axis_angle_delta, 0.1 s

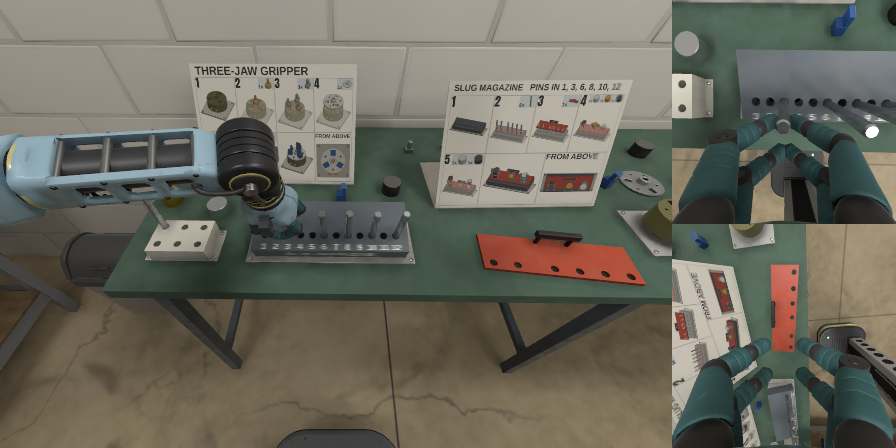R 459 -502 346, 8 -1 -100, -99 10 -9, 26, tips 19 -21 131, 19 21 131, -19 21 131, -19 -21 131. L 470 102 144, 33 1 -94, -1 -100 -1, 7, tips 19 11 130, 19 -12 130, -19 -4 130, -19 6 130. Base. Head 0 50. Camera 131 -2 554, 64 0 -77, 0 -100 0

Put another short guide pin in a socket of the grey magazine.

right position: 0.0 0.0 0.0; gripper: 2.6; thumb: 0.0 0.0 0.0; index: 0.0 0.0 0.0; middle: 0.0 0.0 0.0; ring: 0.0 0.0 0.0
left gripper: 0.0; thumb: 0.0 -0.7 -0.3; index: 0.0 1.4 -0.6; middle: 0.0 1.0 -0.7; ring: 0.0 -1.0 -0.7
base: 0.0 0.0 0.0
